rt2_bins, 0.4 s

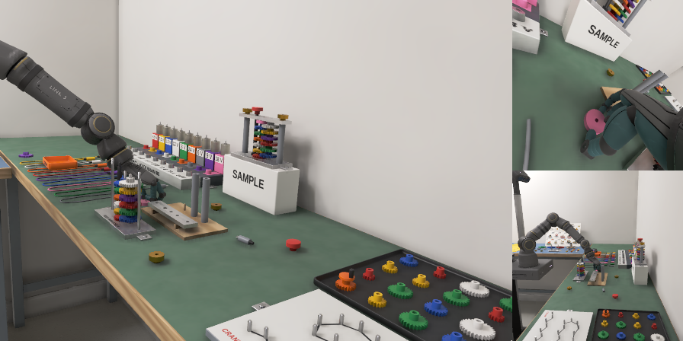R 570 -4 -3, 11 9 -99, 64 -77 0, 19, tips 14 16 90, 14 60 91, 5 37 59. Base. Camera 124 -975 333, 61 76 -22, 78 -62 7

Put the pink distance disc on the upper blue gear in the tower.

0 128 127 152 128 128 129 240 128 128 128 128 128 128 128 128 126 128 128 128
